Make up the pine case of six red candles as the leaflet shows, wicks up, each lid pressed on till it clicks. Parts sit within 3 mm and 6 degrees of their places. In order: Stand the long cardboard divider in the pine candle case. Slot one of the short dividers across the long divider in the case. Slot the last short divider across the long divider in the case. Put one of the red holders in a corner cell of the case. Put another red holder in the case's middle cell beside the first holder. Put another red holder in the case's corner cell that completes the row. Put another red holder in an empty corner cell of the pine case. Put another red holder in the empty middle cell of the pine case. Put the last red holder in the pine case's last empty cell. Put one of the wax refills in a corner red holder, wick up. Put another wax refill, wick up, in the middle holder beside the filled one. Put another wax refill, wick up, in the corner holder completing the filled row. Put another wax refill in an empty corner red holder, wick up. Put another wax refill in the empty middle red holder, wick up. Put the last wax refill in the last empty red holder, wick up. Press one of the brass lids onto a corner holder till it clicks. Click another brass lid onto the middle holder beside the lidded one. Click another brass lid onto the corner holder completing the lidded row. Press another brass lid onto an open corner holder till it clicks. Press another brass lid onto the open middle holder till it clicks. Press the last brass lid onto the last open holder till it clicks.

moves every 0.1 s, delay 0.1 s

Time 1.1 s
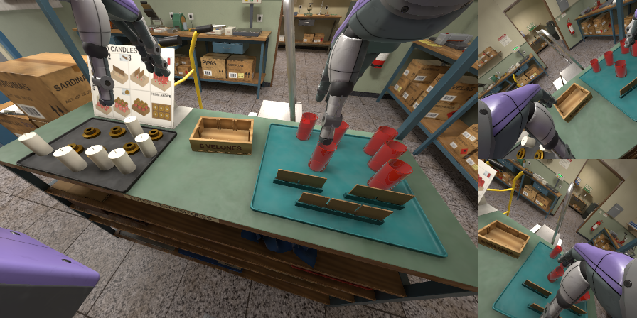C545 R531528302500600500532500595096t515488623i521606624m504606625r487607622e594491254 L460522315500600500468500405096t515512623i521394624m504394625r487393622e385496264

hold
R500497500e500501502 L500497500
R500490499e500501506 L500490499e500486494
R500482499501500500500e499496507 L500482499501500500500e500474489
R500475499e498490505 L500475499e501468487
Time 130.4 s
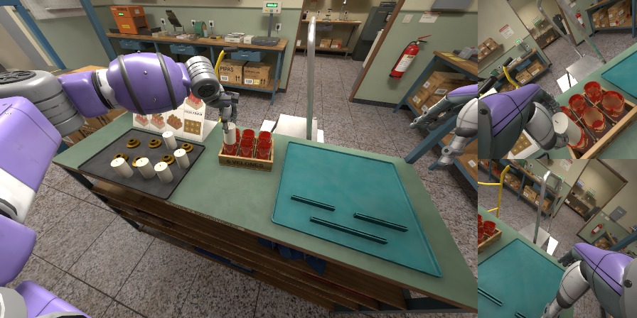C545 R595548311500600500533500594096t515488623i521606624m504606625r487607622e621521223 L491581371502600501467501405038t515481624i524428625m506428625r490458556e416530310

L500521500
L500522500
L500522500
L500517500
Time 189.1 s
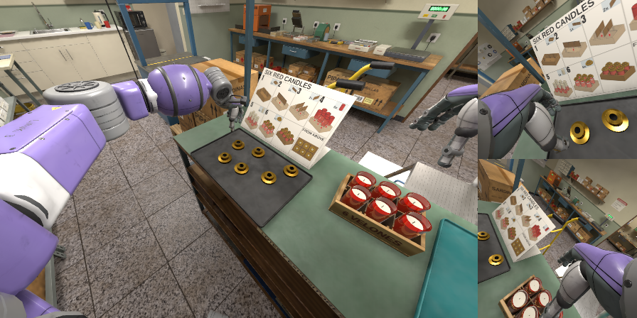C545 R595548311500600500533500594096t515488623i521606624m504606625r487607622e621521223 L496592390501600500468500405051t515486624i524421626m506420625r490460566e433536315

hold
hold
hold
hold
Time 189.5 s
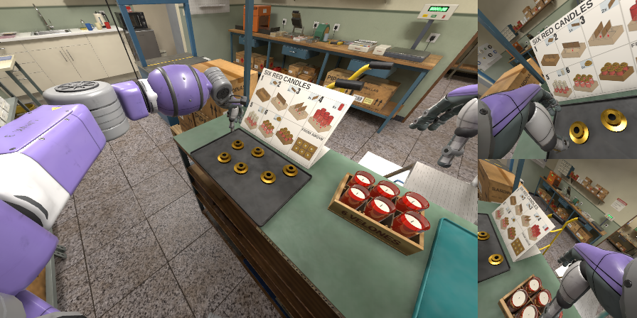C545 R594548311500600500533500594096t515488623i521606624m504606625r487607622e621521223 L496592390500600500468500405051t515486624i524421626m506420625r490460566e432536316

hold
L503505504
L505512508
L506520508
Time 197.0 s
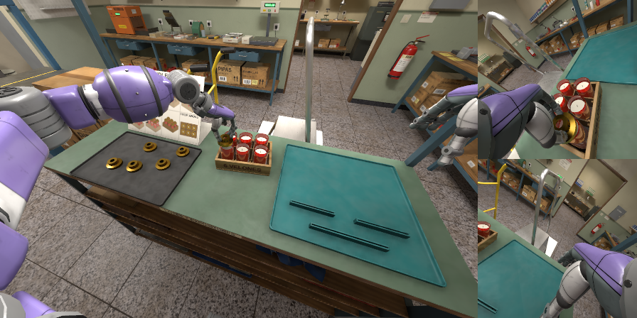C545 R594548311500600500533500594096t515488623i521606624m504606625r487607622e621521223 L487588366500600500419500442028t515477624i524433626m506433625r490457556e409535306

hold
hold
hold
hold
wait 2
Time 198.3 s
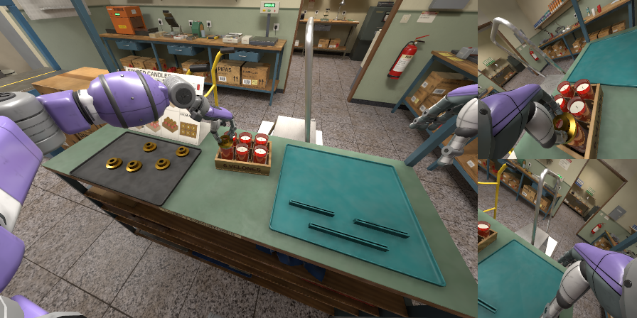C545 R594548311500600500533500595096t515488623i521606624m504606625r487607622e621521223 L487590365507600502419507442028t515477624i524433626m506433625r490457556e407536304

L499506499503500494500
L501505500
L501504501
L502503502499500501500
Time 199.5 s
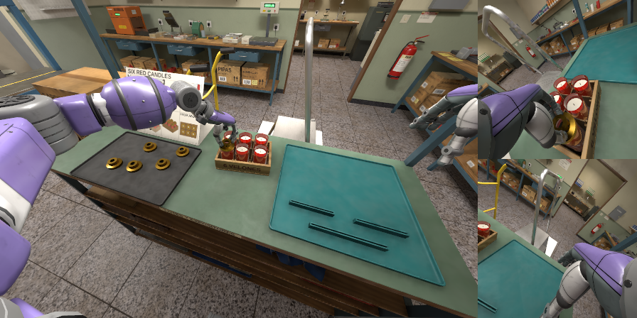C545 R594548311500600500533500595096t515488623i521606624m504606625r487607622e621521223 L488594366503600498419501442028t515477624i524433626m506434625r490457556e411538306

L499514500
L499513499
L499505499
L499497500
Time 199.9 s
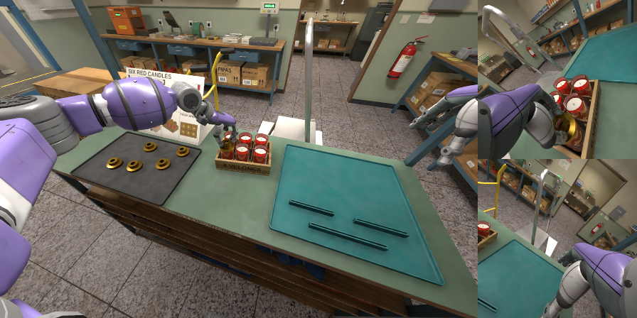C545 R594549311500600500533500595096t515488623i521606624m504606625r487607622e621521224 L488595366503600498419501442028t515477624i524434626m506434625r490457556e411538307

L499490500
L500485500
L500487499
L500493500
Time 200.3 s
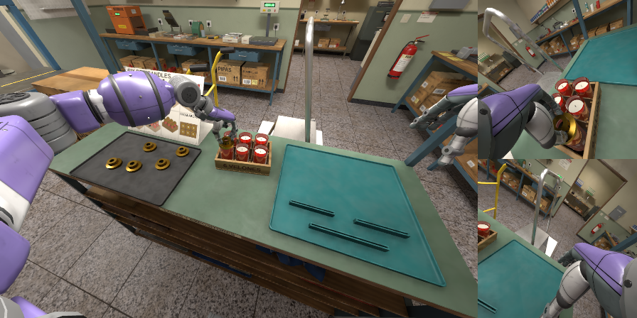C545 R594548311500600500533500595096t515488623i521606624m504606625r487607622e621521223 L488591366502600498419501442028t515477624i524433626m506434625r490457556e410537306

L500497501
hold
hold
hold
L500505500
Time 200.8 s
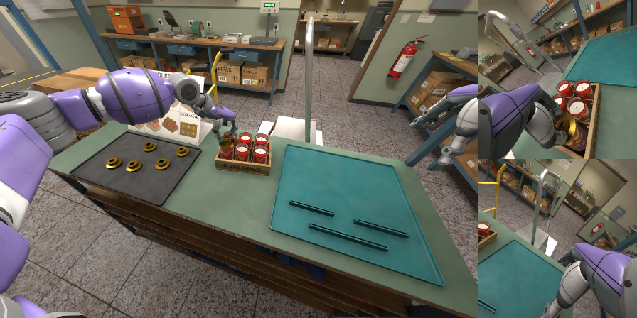C545 R594548311500600500533500594096t515488623i521606624m504606625r487607622e621521223 L488589366502600498419501442028t515477624i524433626m506434625r490457556e410536306

L500510500
L500511500e501501501
L500508500e501500501
L500505500e501501500
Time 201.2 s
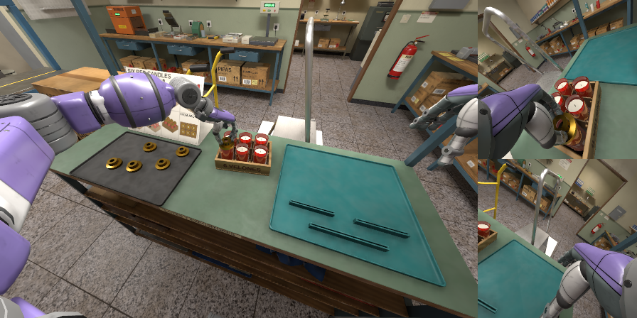C545 R594548311500600500533500594096t515488623i521606624m504606625r487607622e621521223 L488593366502600498419501442028t515477624i524433626m506434625r490457556e410537306

L500503500e501501500
L500503500
hold
hold
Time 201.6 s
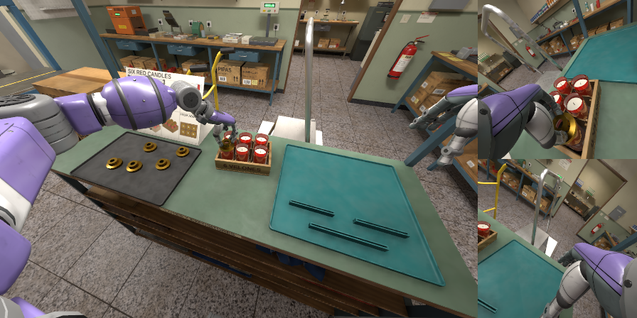C545 R595549311500600500533500594096t515488623i521606624m504606625r487607622e621521223 L488595366503600498419501442028t515477624i524433626m506434625r490457556e411538306

L500501500t502482496i499509498m500508497
L500500500t501500500i500501500m500501500
L500499500t500501500i500499500m500499500
L501498500t500501500i500498500m500498500
L500496500t500501500i500498500m500498500
L500495500t500502500i500497500m500497500
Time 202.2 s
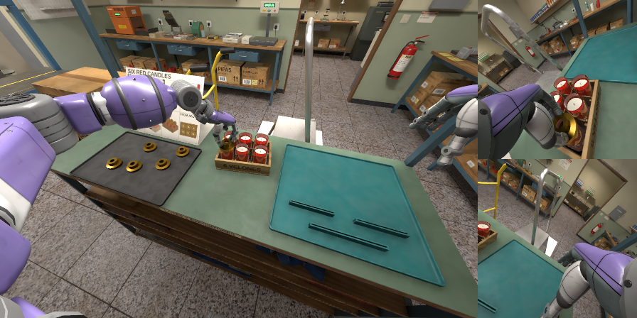C545 R594549311500600500533500594096t515488623i521606624m504606625r487607622e621521223 L488594366502600498419500442033t515480624i524431626m506432625r490457556e411537306

L500495500t500507500i500491500m500492500r500501504
L500497500t500508500i500489500m500489500r500501505
L500498500t500505500i500492499r500501506
Lr500501506
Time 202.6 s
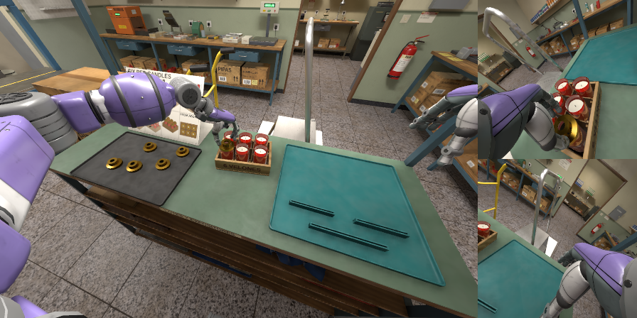C545 R594549311500600500533500594096t515488623i521606624m504606625r487607622e621521223 L488592366502600498419501442049t515486625i524422626m506423625r490459560e411537306

Lr500501505
Lt500499500
L500499500
L500491500r500500501
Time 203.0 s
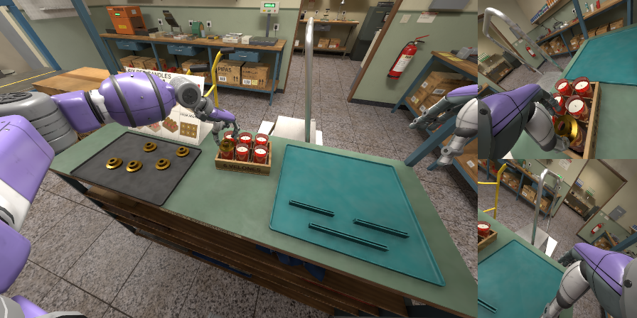C545 R594549311500600500533500594096t515488623i521606624m504606625r487607622e621521223 L488592366502600498419501442051t515486624i524420625m506420625r490460565e411537306

L498481500
L488477503
L476481507500499500500
L465496511500498500500
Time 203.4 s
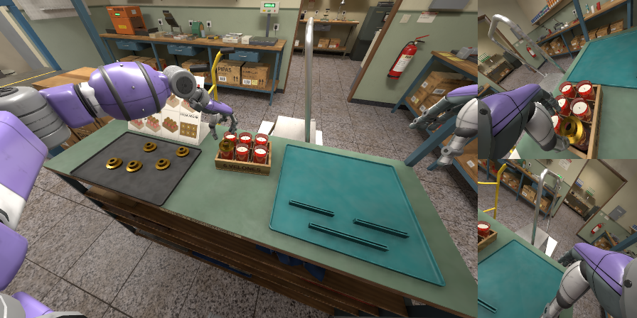C545 R594549311500600500533500595096t515488623i521606624m504606625r487607622e620521223 L485584367502600498419501442051t515486624i524420625m506420625r490460566e409535306

L458511512500498501500
L456520513500498501500e486503489
L457522513501497501500
L457524512
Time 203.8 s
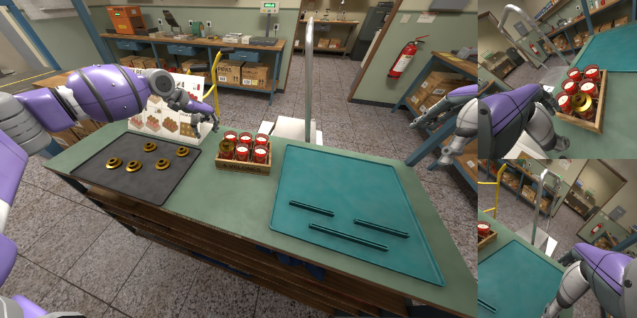C545 R594548311500600500533500594096t515488623i521606624m504606625r487607622e621521223 L467589372501600498421500439051t515486624i524420625m506420625r490460566e403535301

L458525512501498501500
L459527512500497501500
L459527512
L463526511501498500500
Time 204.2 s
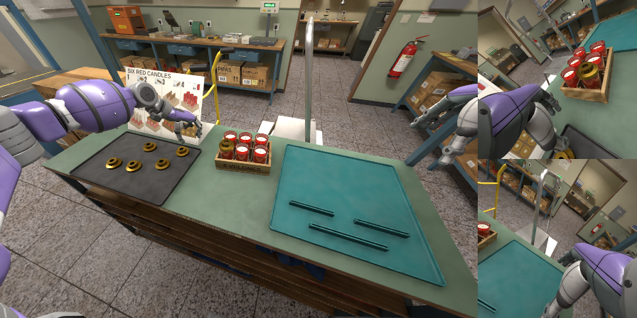C545 R594548311500600500533500595096t515488623i521606624m504606625r487607622e621521223 L449600377501600499423500436051t515486624i524420625m506420625r490460566e400538298

L467524509501498501500
L478519506501498501500
L488515504
L495509502
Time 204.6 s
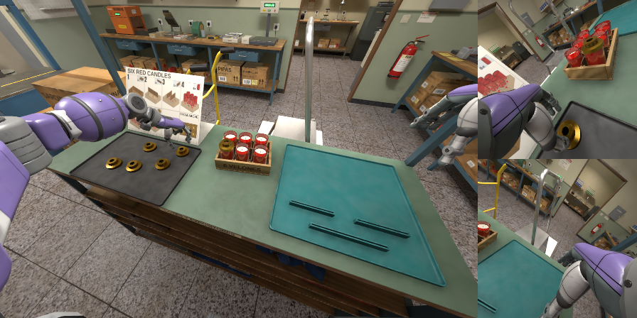C545 R594548311500600500533500594096t515488623i521606624m504606625r487607622e621521223 L437609381500600500425500434051t515486624i524420625m506420625r490460566e401543297

L498504501
hold
hold
hold
L500506500
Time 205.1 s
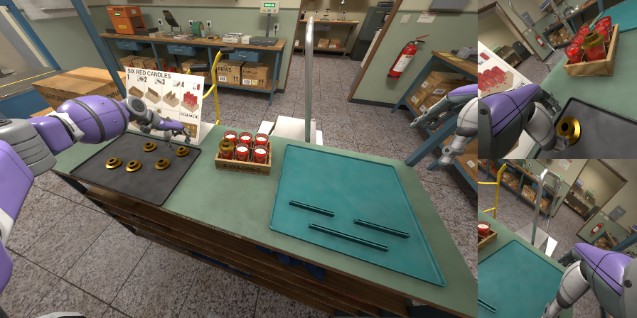C545 R594548311500600500533500594096t515488623i521606624m504606625r487607622e621521223 L436611381500600500425500434051t515486624i524420625m506420625r490460566e401544298

L500513500e504502502
L500514500
L500511500
L500509499
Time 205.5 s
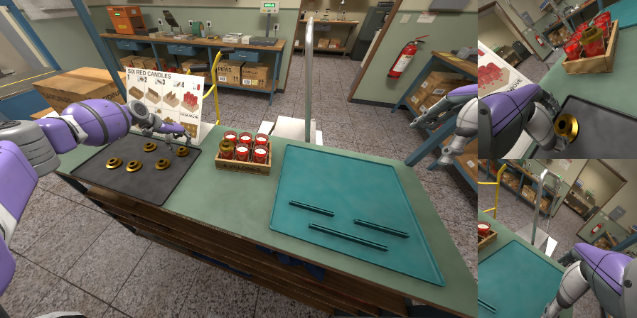C545 R594548311500600500533500595096t515488623i521606624m504606625r487607622e621521223 L436616381500600500425500434051t515486624i524420625m506420625r490460566e403546299

L500505500
hold
hold
hold
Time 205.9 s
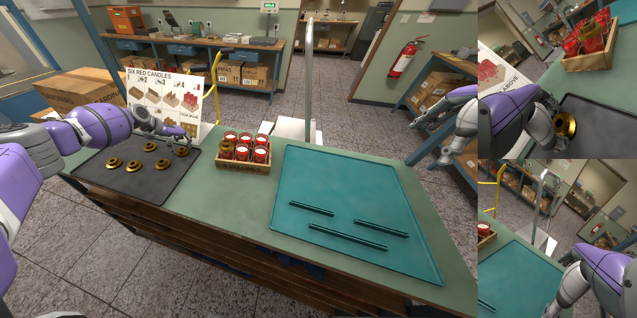C545 R594548311500600500533500594096t515488623i521606624m504606625r487607622e621521223 L436618381500600500425500434051t515486624i524420625m506420625r490460566e403546299

Lt500495500i499505500m500505500
hold
Lt500495500i500505500m500505500
Lt500496500i500504500m500505500
Lt500496500i500504500m500505500
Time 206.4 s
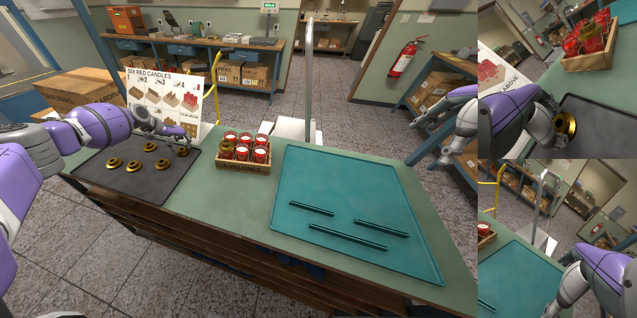C545 R594548311500600500533500594096t515488623i521606624m504606625r487607622e621521223 L436618381500600500425500434041t515481625i524425625m506425625r490460566e403546299

Lt500496500i500504500m500505500
Lt500496500i500504500m500505500
Lt500495500i500504500m500505500
Lt500500499i500504500m500502500
Lt501493499i500502500m500503499
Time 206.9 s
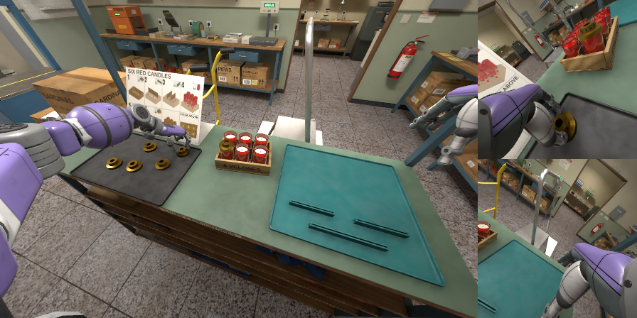C545 R594548311500600500533500594096t515488623i521606624m504606625r487607622e621521223 L436618381500600500425500434032t515478625i524430625m506431626r490460566e403546299

Lt502480494i499508498m500509496r500500497
Lt503467489i498513496m500514494
Lt503466487i498515495m500515493r500500497
Lt503467488i498517495m500516493r500500497
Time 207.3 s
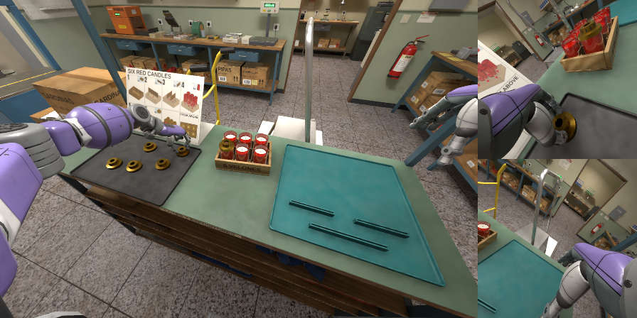C545 R594548311500600500533500594096t515488623i521606624m504606625r487607622e621521223 L436618381500600500425500434029t515475624i524431625m506432625r490460563e403546299

L500495500r500500497
L501486500
L507476498r500500497
L517469495500499500500
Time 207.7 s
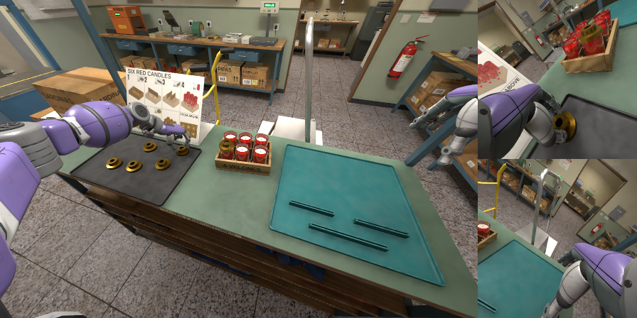C545 R594548311500600500533500594096t515488623i521606624m504606625r487607622e621521223 L436615381500600500425500434028t515475624i524431625m507432625r490460561e403545298

L527466492
L536468490500498500500i497516495r500499498
L541470489499498500500
L542471488499498500500e502487504
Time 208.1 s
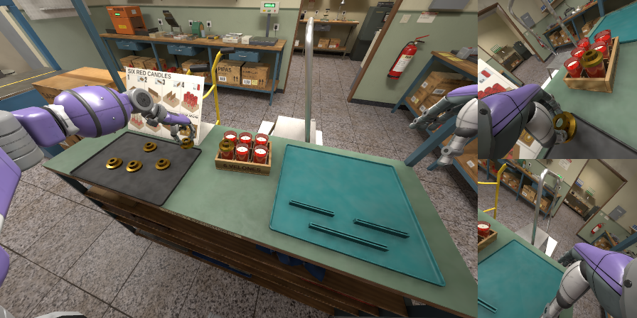C545 R594548311500600500533500594096t515488623i521606624m504606625r487607622e621521223 L449600378500600501426500432028t515475624i524431625m507432625r490459558e399538297

L544472487500498500500t504467488r500499499e505487507
L545474487500498499500
L546479487499498499500
L548485487499498500500
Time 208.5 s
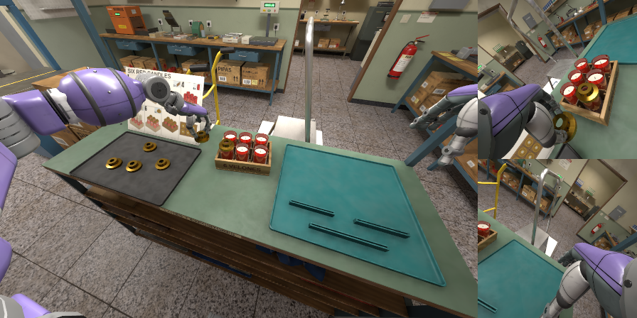C545 R594548311500600500533500594096t515488623i521606624m504606625r487607622e621521223 L468588372500600500428500430029t515475624i524431625m507432625r490458556e402534301

L551490486500498500500
L550495486500498500500e522497516
L549499486500498500500e525497516
L545503487500498500500
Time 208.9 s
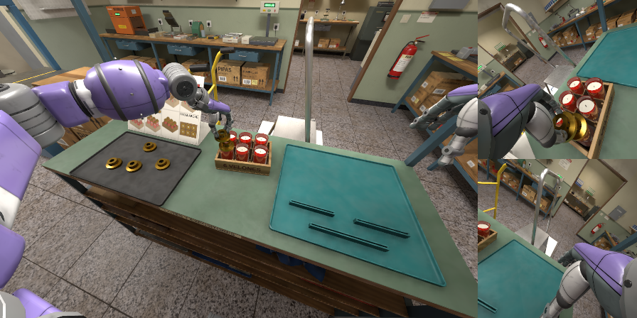C545 R594548311500600500533500594096t515488623i521606624m504606625r487607622e621521223 L487584367500600500430500428029t515475624i524431625m507432625r490458556e409533306

L535507490
L520513494500499499500
L509511498
L503506499
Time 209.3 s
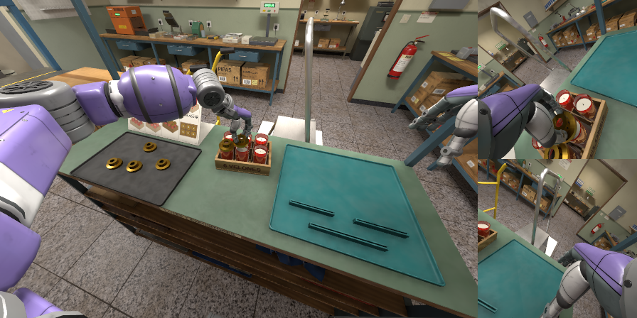C545 R594549311500600500533500594096t515488623i521606624m504606625r487607622e620521223 L502588363500600500432500427029t515475624i524431625m507432625r490458556e418535311

hold
L500501500
hold
hold
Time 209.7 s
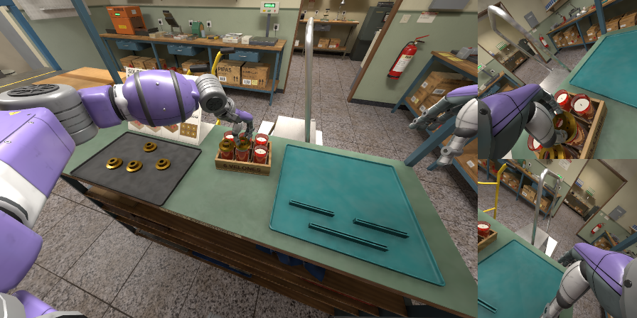C545 R595549311500600500533500595096t515488623i521606624m504606625r487607622e621521223 L503589363500600500432500427029t515475624i524431625m507432625r490458556e419535311

hold
L497504498505500495500
L495508496509500490500
L495508496506500492500
L498505498
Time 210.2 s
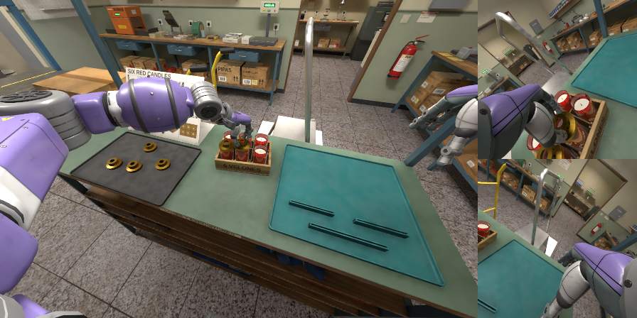C545 R595549311500600500533500595096t515488623i521606624m504606625r487607622e621521223 L502591362508599507432510427029t515475624i524431625m507432625r490458556e414538308

L502504501
L503503503
L503503503498500502500
L502503502496500504500
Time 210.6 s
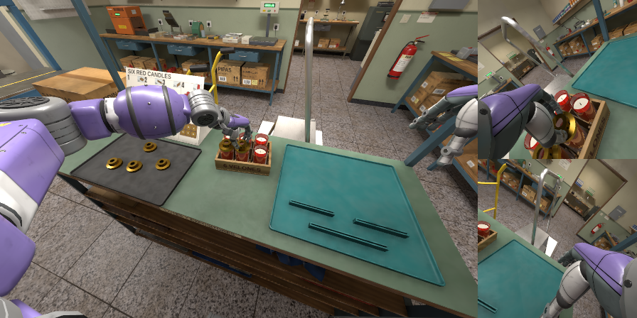C545 R595549311500600500533500594096t515488623i521606624m504606625r487607622e621521223 L502593362510599508433513427029t515475624i524431625m507432625r490458556e414539308

L502503502494500506500
L502503502493500507500
L501506501495500505500
L500508500e504499503
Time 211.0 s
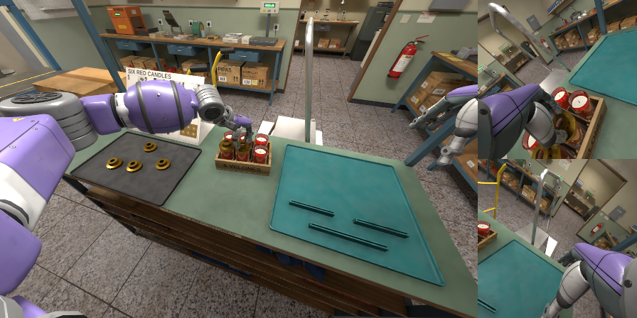C545 R595549311500600500533500594096t515488623i521606624m504606625r487607622e621521223 L503594363502600500432502427029t515475624i524431625m507432625r490458556e418538311

L499512499e501501501
L499515499
L499515500
L499513500
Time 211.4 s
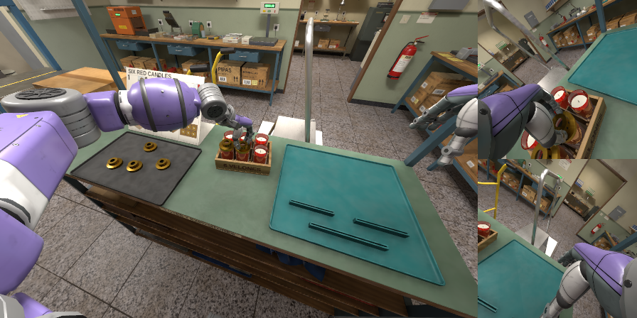C545 R594548311500600500533500595096t515488623i521606624m504606625r487607622e621521224 L503595363502600499432501427028t515476624i524432625m507433624r490458556e420537312

L499506500
L499498500
L499491500
L499486500
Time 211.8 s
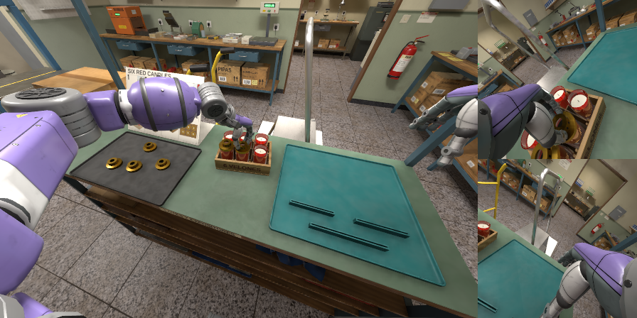C545 R594549311500600500533500594096t515488623i521606624m504606625r487607622e621521223 L503594363500600498432499427028t515476624i524432625m507432624r490458556e419537311

L500487500
L500493499
L500497500
hold
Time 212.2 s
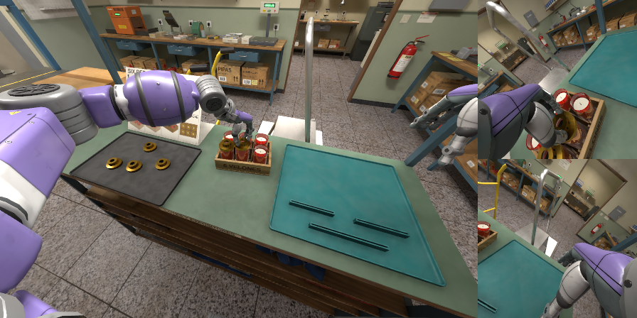C545 R594548311500600500533500594096t515488623i521606624m504606625r487607622e621521223 L503590362501600499432499427029t515476624i524432625m507432625r490458556e419535311

L500499500
hold
hold
hold
L503505501
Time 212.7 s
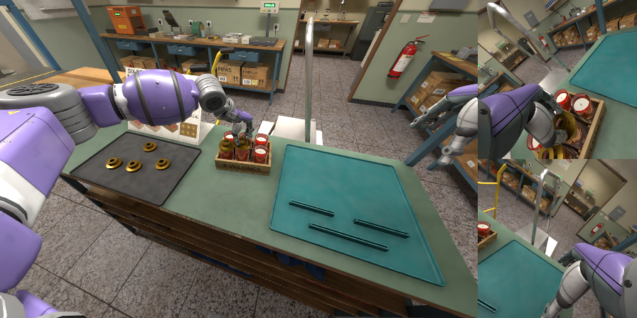C545 R594548311500600500533500594096t515488623i521606624m504606625r487607622e621521223 L503590363501600499432499427029t515476624i524432625m507432625r490458556e419535311

L505510501
L504511501
L502508500
L500505500
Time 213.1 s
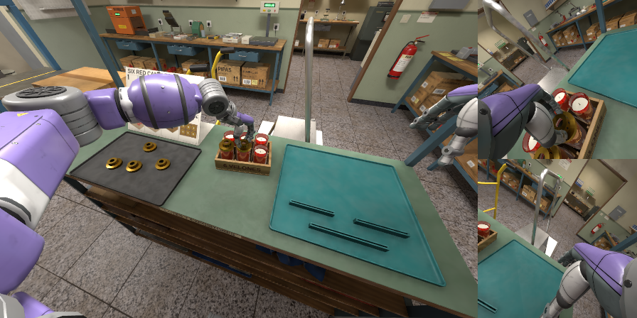C545 R594548311500600500533500594096t515488623i521606624m504606625r487607622e621521223 L504593363501600498432499427029t515476624i524432625m507432625r490458556e421537311

L500504500
hold
hold
hold
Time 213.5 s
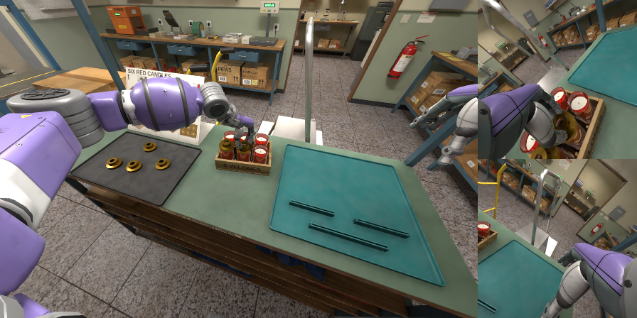C545 R594548311500600500533500595096t515488623i521606624m504606625r487607622e621521223 L504594363501600499432500427029t515476624i524432625m507433624r490458556e421537312

Lt501482495i499508498m499508497
Lt501500500i500501500m500501500
L500499500t500501500i500499500m500499500
L500498500t500501500i500498500m501498500
L500497500t500501500i500498500m500498500
L500495500t500502500i500497500m500497500
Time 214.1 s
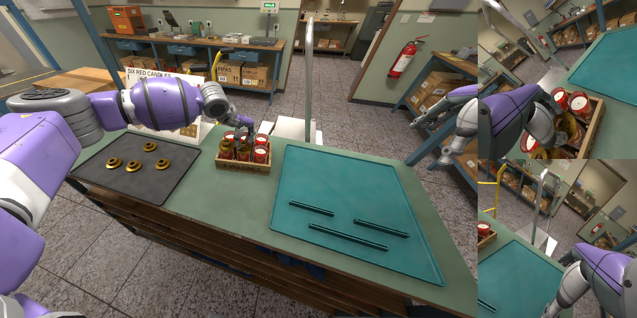C545 R594548311500600500533500594096t515488623i521606624m504606625r487607622e621521223 L504594363501600498432499427033t515478624i524430625m507431625r490458556e421537312

L500495500t500508500i500492500m500491500r500501504
L500496500t500509500i500491500m500491500r500501505
Lt500506500i500494500r500501505
L500499500r500501505
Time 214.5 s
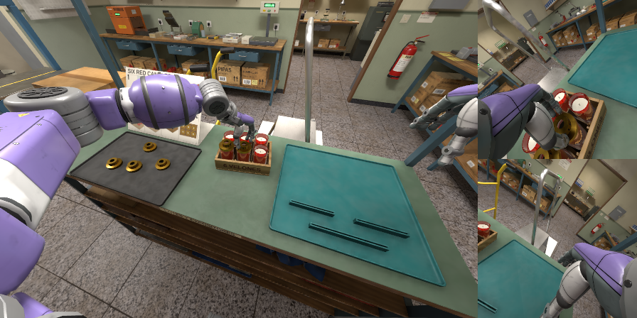C545 R594548311500600500533500594096t515488623i521606624m504606625r487607622e621521223 L504592363501600498432499427046t515484624i524423625m507423625r490459559e420537312

Lr500501505
hold
L500498500
L500489500
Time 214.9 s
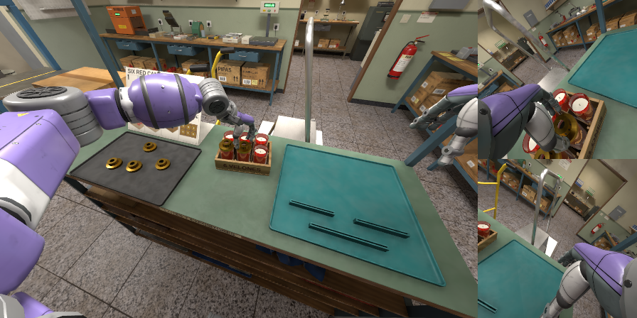C545 R594548311500600500533500594096t515488623i521606624m504606625r487607622e621521223 L504592363501600498432499427051t515487624i524421625m507421625r490460566e420536312

L498480500e497488500
L486476500
L472479500500501500500
L458490500500502500500
